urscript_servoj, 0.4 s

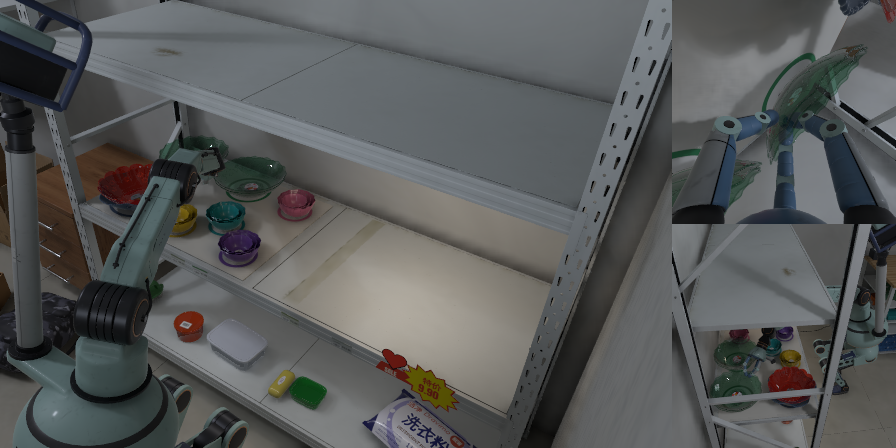R joints -26 56 49 60 23 -80, 726 469 64, 48 68 -55, 32 45 83, 9, tips 0 -15 146, 9 7 146, -8 8 147. Torso joints 23. Base. Camera -508 -818 1070, 70 42 -58, 53 -85 4
servoj([-0.4575, 0.9720, 0.8506, 1.0485, 0.4086, -1.4038])
rq_move(239)
set_thumb([0.000, -0.015, 0.146])
set_index([0.009, 0.007, 0.146])
set_middle([-0.008, 0.008, 0.147])
set_torso([0.023])
set_base([0.000, 0.000, 0.0000])

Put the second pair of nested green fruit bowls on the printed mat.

servoj([-0.4577, 0.9709, 0.8544, 1.0563, 0.4072, -1.4119])
rq_move(202)
set_thumb([0.000, -0.022, 0.146])
set_index([0.019, 0.011, 0.146])
set_middle([-0.020, 0.011, 0.146])
